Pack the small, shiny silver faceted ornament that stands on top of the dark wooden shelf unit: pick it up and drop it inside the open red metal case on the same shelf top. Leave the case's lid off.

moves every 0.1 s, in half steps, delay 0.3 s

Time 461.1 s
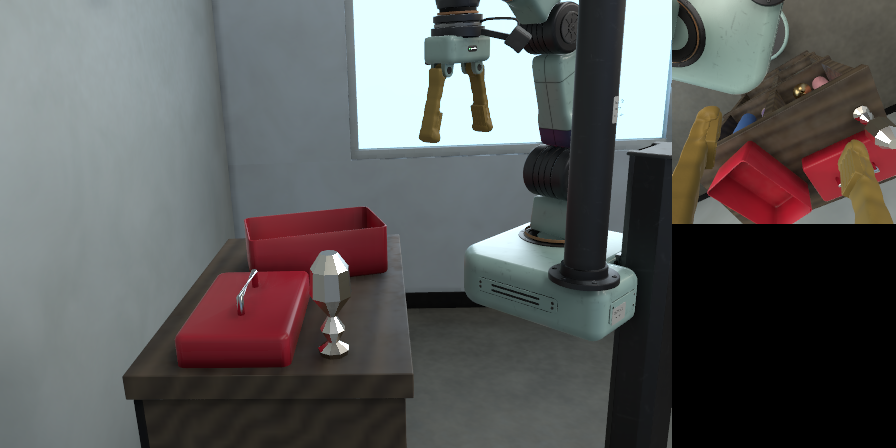C516 R540534460500600500424500435100e579500483

hold
R491506499493504495500
R477518494486510488500
R463528493480516483500
R454532492474518481500
R450534491471518482500
R450536491471518482500
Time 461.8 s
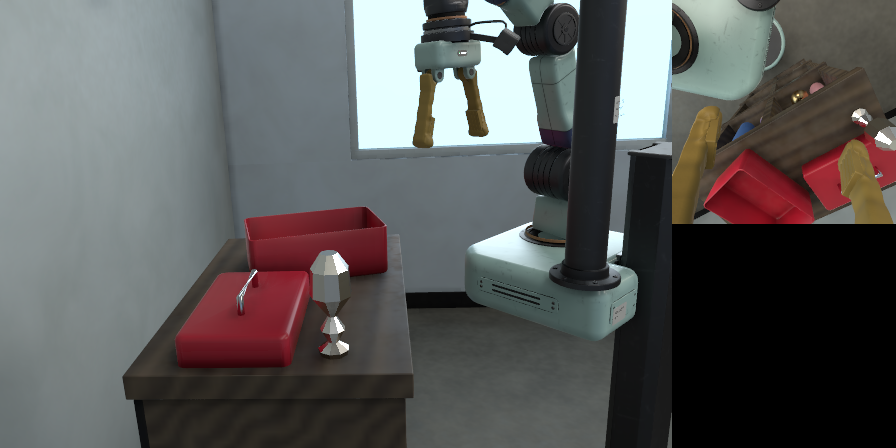C516 R536537459507599491420500440100e575501482

R448538490470516484500
R445540491466514486500
R443540491465514487500
R441542493466516488500
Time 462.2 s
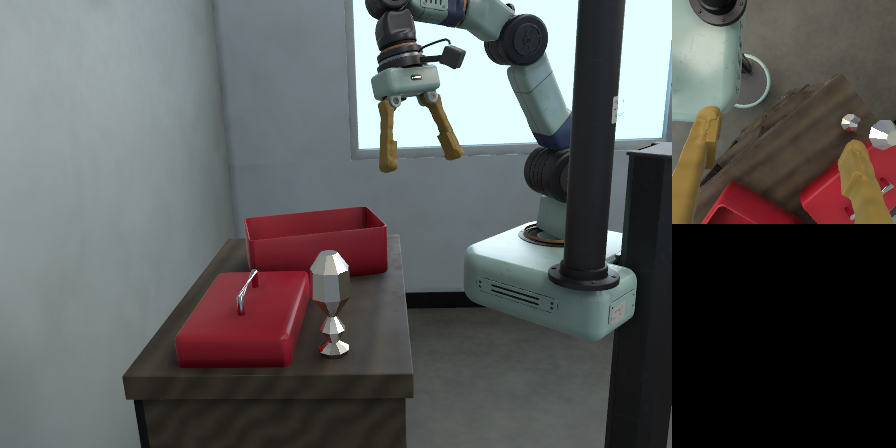C516 R524546457520592466413501451100e563504483

R441542493465516490500
R444542492464516492500
R447542492466516493500
R449542493466516493500
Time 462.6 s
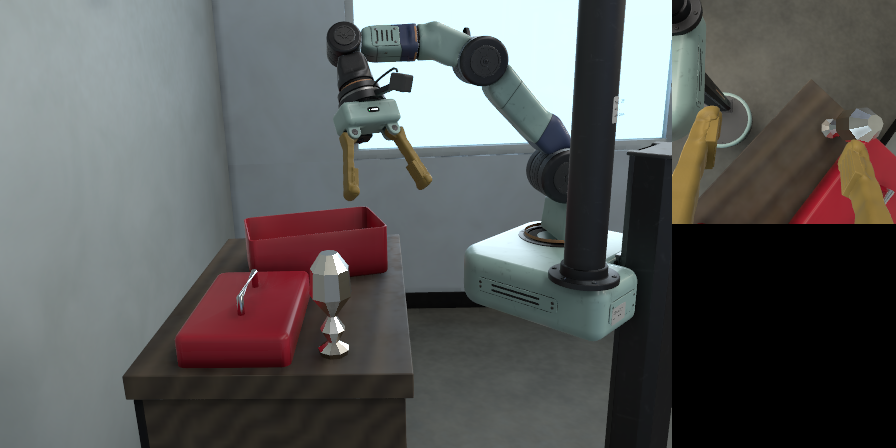C516 R514554455523580445408498460100e551512487

R451540492466516493500
R454538489466518493500
R459536488466518493500
R464534489467518491500
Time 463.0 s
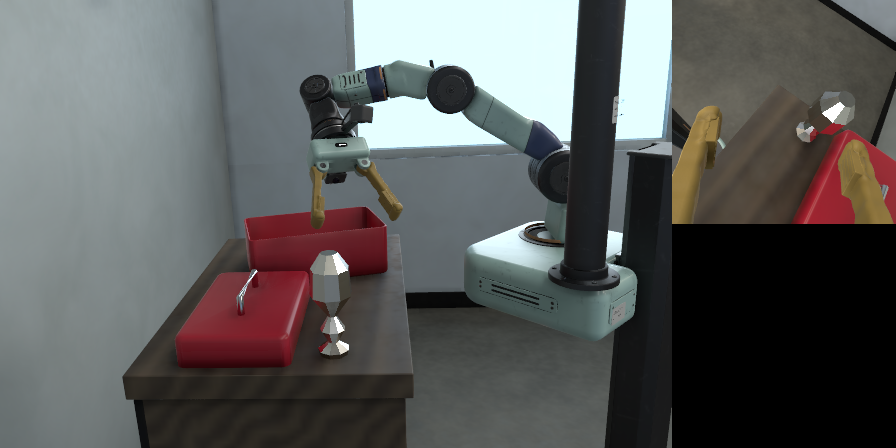C516 R502564453519560422404496473100e542523492

R471530489468518490500
R477524491473516490500
R485516494480510493500
hold
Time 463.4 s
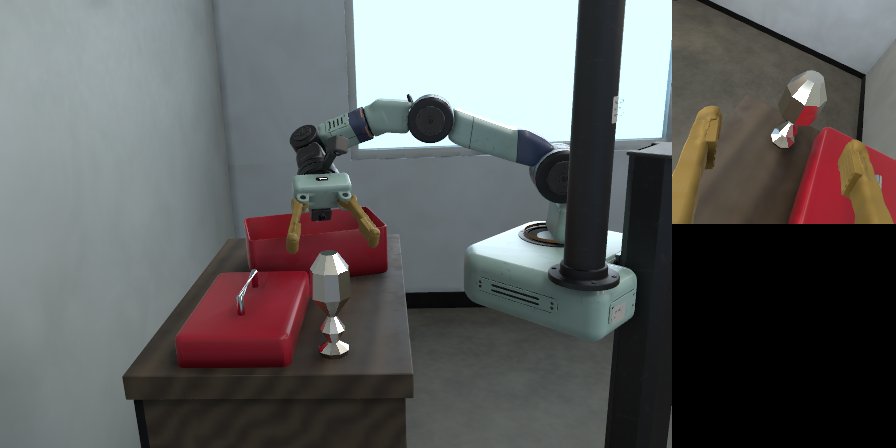C516 R495571451512538408401498486100e536534496

hold
hold
R500500500500502500500
R500500500
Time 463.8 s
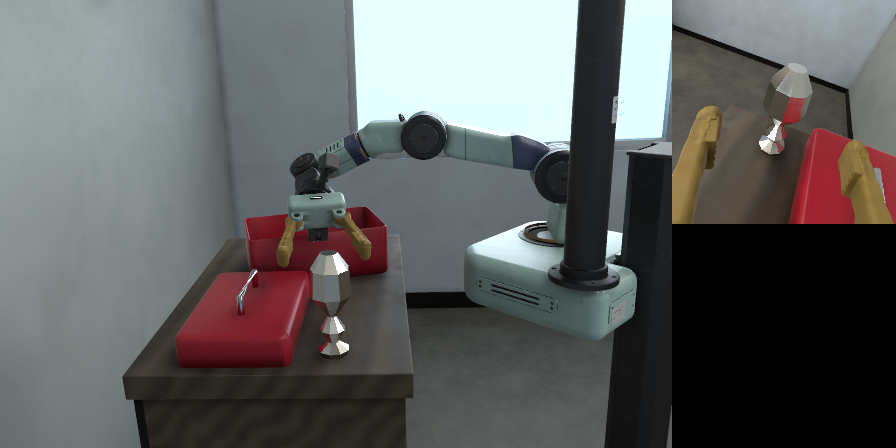C516 R493572451510532406401500489100e535538497

R500502493500500500500
R503512461496498499500
R507524431491498499500
R509528418491498499500
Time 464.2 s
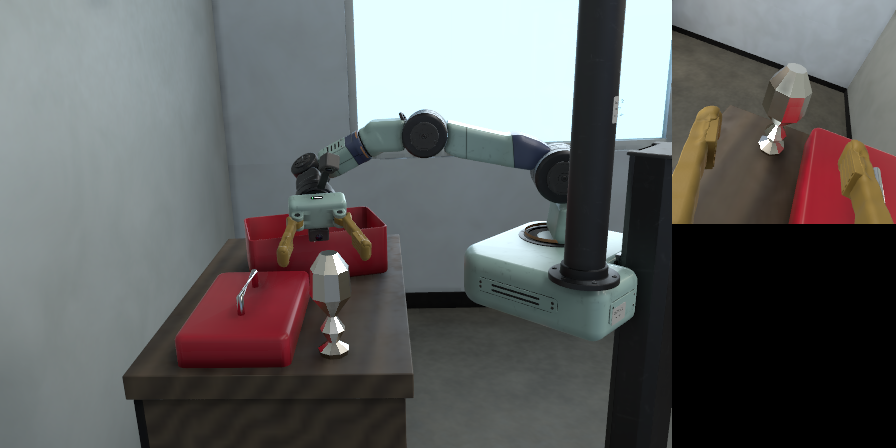C516 R493572450510532406401500490100e535537497

R507526424491500499460
R505520442491504499460
R504514463493504500460
R502506484497504500500
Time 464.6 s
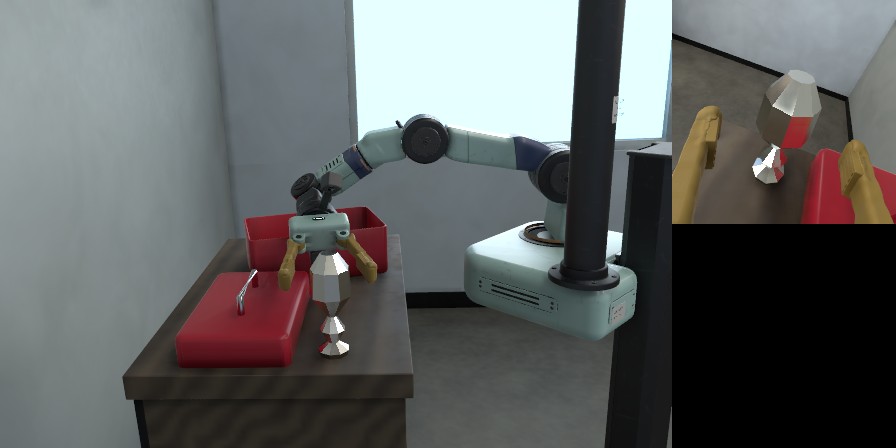C516 R495577435511526404401500488100e534539489

hold
R502498501500500500460
R502500501500500500460
R500500500500500500460
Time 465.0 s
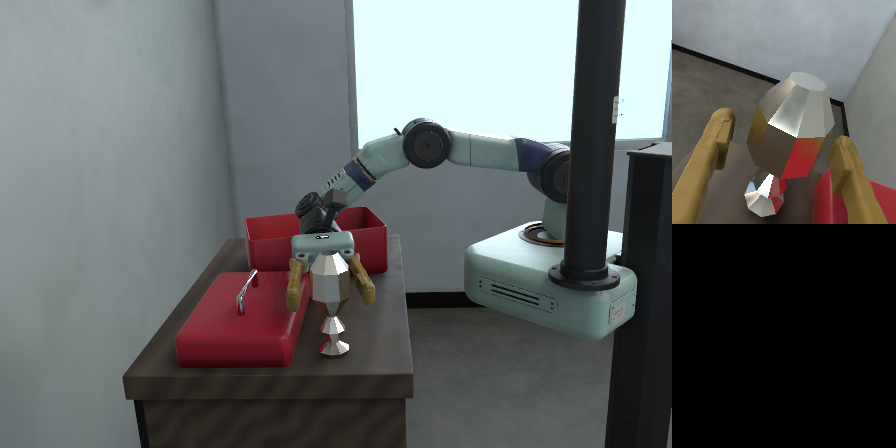C516 R495579430509523403400500491060e533539487

R500500500500500500490
R500500500500500500490
R500500500500500500490
hold
hold
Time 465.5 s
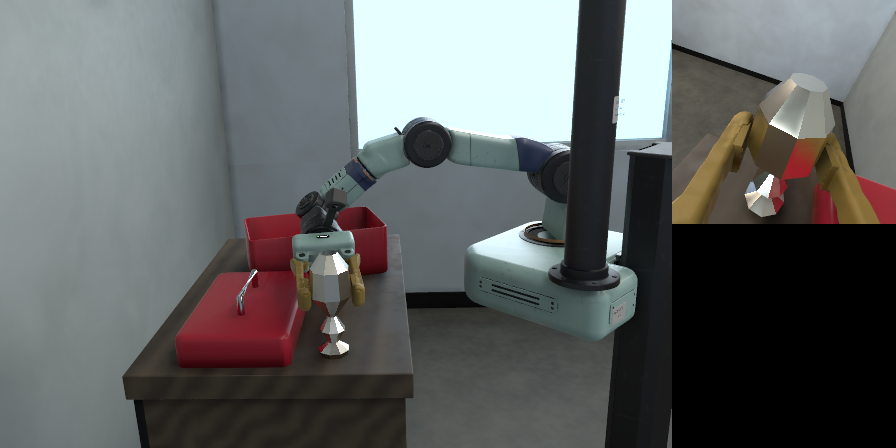C516 R495579430509523403400500491052e533539487

R508472513504494505500
R516442526509488511500
R520428541516484519500
R519432553519484526500
R515442565521486529500
R512452573522488531500
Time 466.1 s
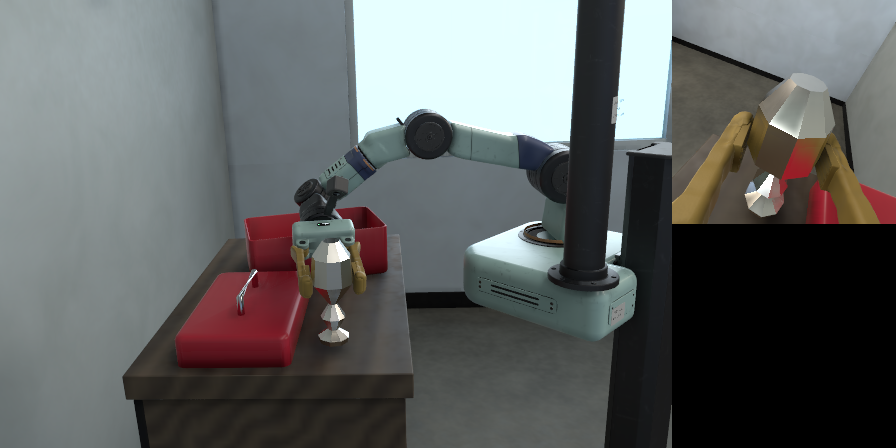C516 R497572433512528405401495486052e536532489

R509462577524490529500
R506470581524490529500
R505478582525492530500
R506480585525492530500
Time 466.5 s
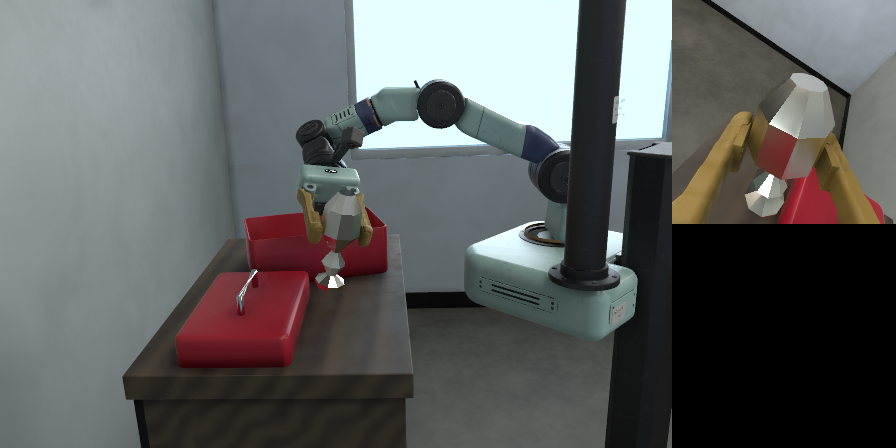C516 R499561447513546412406478475052e542523493

R506484585525492530500
R503490586525492530500
R503496586526492529500
R500500586526492529500
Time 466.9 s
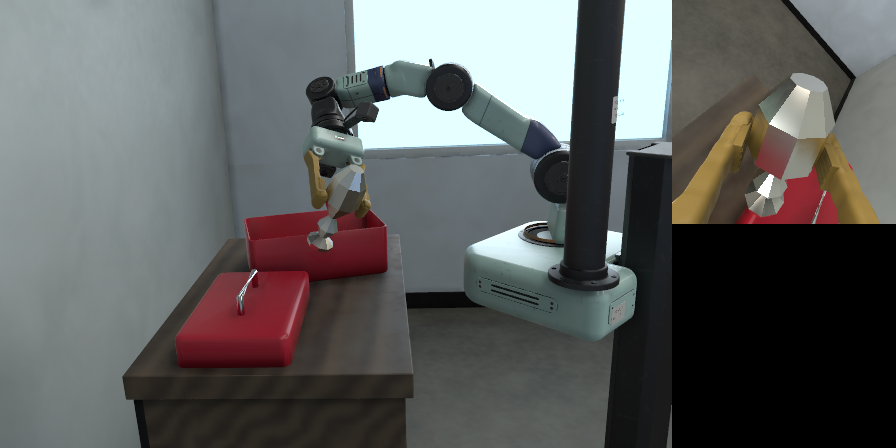C516 R500556465506562422414463465052e547518498

R499508585527490527500
R496518585530488526500
R494530584531488525500
R492538583531488522500
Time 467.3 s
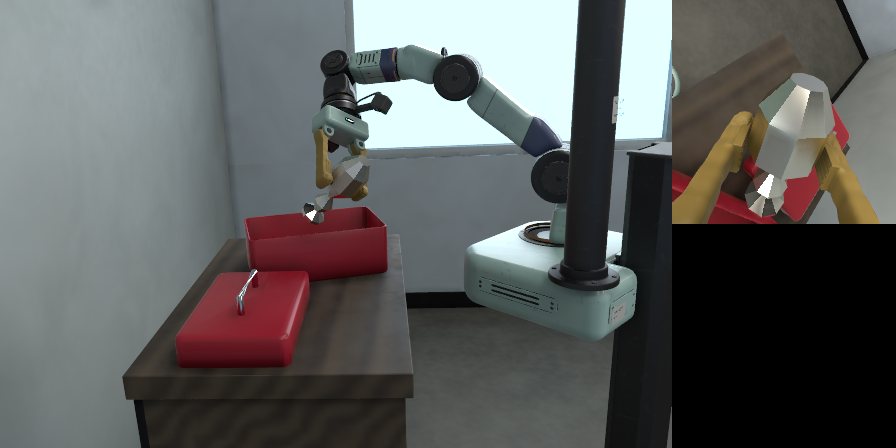C516 R500555482495575434425454453052e550516502

R492546580532486520500
R491546572532486518500
R493530544521490512500
R497510518
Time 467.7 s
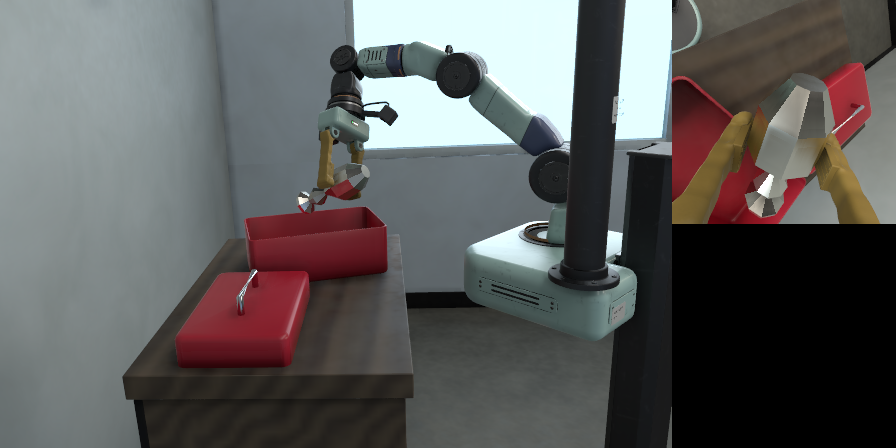C516 R499562500487586451438454437052e552516505

hold
hold
hold
R495526521515494503500
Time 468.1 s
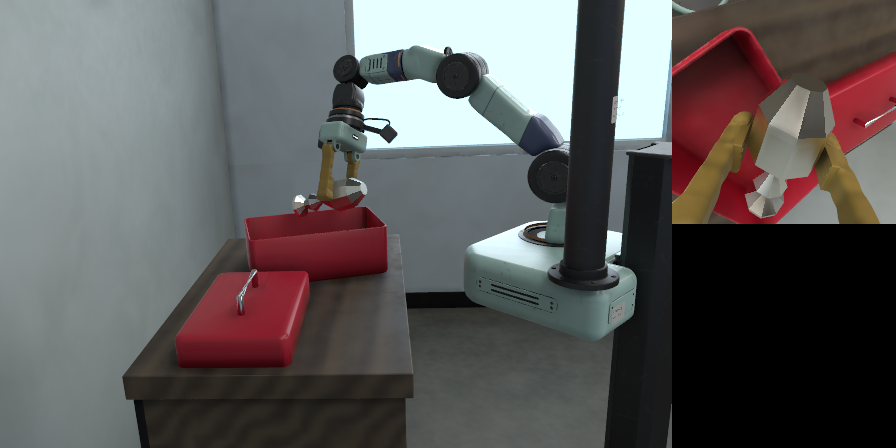C516 R497567507483590460445458428052e552516506

R489554539528486505500
R486574537534482504500
R485582524535480503500
R485582511530484502500
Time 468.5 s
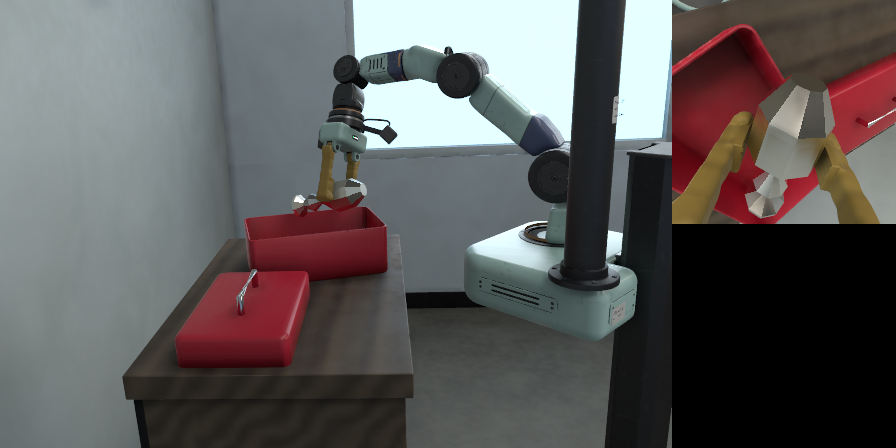C516 R496573511483593468449464422052e551516506

R484574501525490503513
R488556496517498504500
R492538497511502505500
R498518499
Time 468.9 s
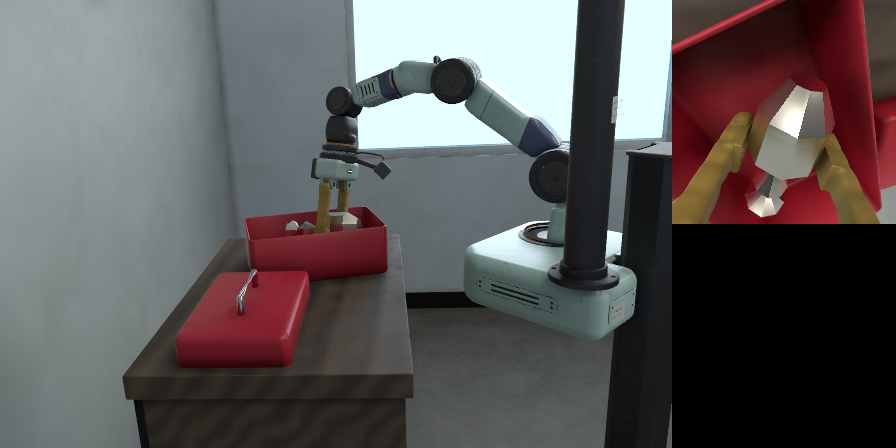C516 R493588514484598485459479411052e548519503

hold
hold
hold
hold
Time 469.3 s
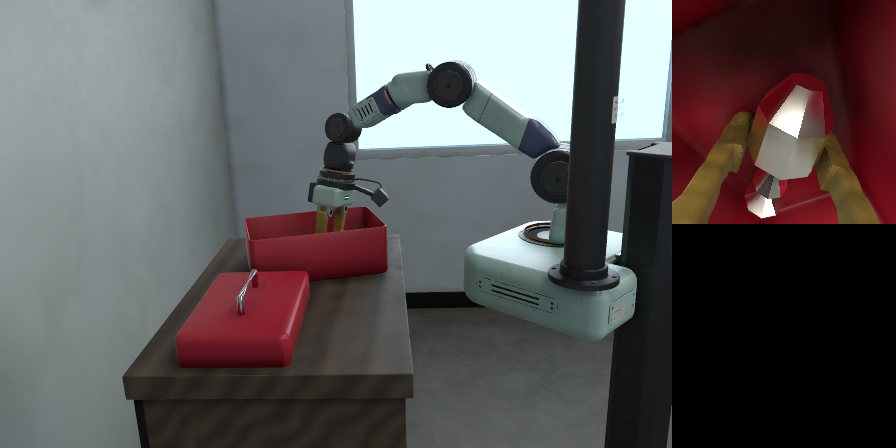C516 R492595514482598491459484410065e547519502

hold
hold
hold
R503470502498500499500
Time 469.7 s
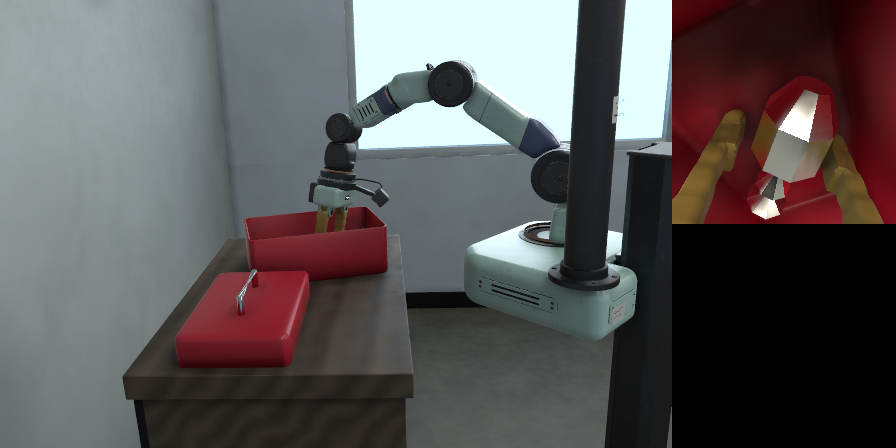C516 R492595514481598491459484410065e547519502

R505436503497500498500
R507408505
R509396504500500500500
R509394504502500504500
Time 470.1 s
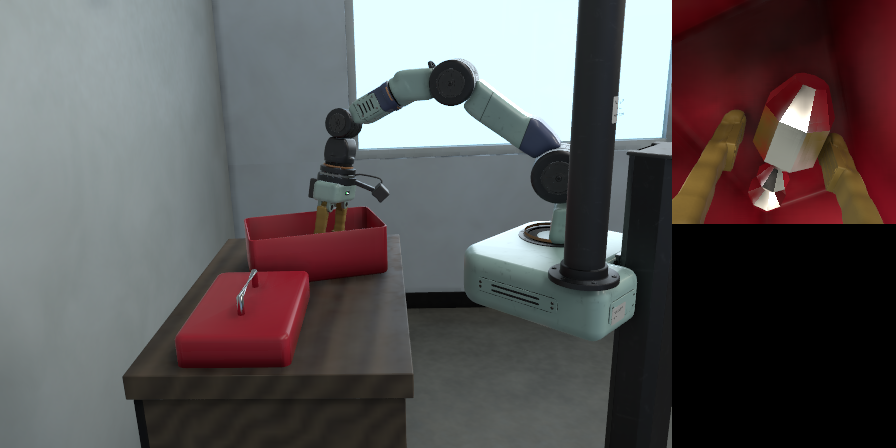C516 R492588514482598490459484410065e549517502

R508404503504502505500
R506440502
R502478501
hold
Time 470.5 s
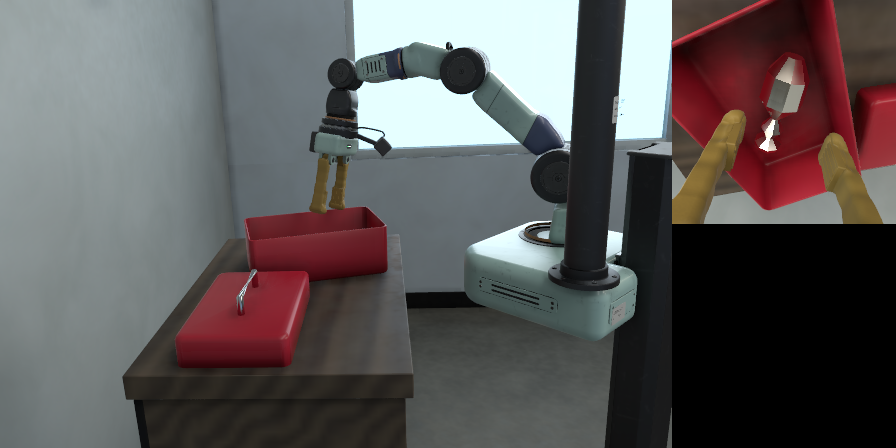C516 R494567515480598492459484410065e553513500

hold
R500500500
hold
hold
